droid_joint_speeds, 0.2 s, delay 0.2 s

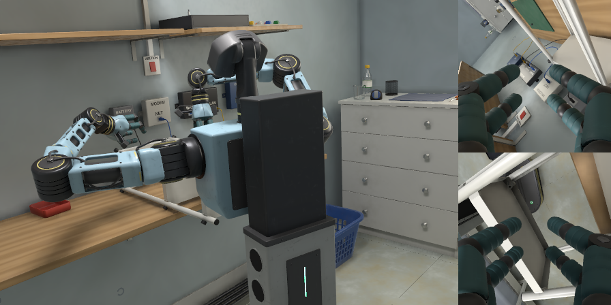R joints 133 18 -107 94 -38 88 -99, 363 -6 1043, -20 5 -98, 95 -23 -20, 26, tips 19 -21 131, 19 21 131, -19 21 131, -19 -21 131. L joints 78 81 -60 115 -53 42 103, 511 186 1094, 52 -79 -34, 47 59 -65, 29, tips 19 23 131, 19 -23 131, -19 -22 131, -19 23 131. Torso joints 592. Base. Camera -944 601 1346, 86 -46 -23, -48 -87 -8

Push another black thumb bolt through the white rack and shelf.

[0.00, 0.00, 0.00, 0.00, 0.00, 0.00, 0.00, 0.77, 0.000, 0.000, 0.000, 0.000, 0.000, 0.000, 0.000, 0.000, 0.000, 0.000, 0.000, 0.000, 0.00, 0.00, 0.00, 0.00, 0.00, 0.00, 0.00, 0.63, 0.000, 0.047, 0.000, 0.000, -0.051, 0.000, 0.000, 0.018, -0.001, 0.000, -0.020, 0.000, 0.000, 0.000, 0.000, 0.00]
